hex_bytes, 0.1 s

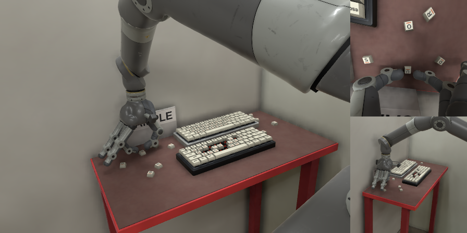R -144 427 772, -4 100 -3, -84 -5 -54, 21, tips 0 -24 158, 30 125 157, 0 21 160, -30 121 160. Camera 443, -3 38 92, 100 8 0

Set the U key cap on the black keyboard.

8017FD81E800800800E9F80079F7F68007E481680084E7F6800800800
